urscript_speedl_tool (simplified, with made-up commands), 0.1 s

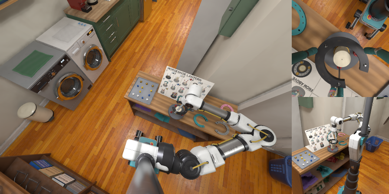R 295 875 301, 0 100 0, -95 0 30, 122, tips 0 -67 200, 58 34 200, -59 34 200. Base. Camera 1015, 0 91 42, 100 1 0

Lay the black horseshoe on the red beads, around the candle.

speedl(in_tool([0.001, -0.002, 0.077, 0.00, 0.00, 0.00]), a=5)
rq_move(99)
set_thumb([0.000, 0.000, 0.000])
set_index([0.000, 0.000, 0.000])
set_middle([0.000, 0.000, 0.000])
set_base([0.000, 0.000, 0.00])
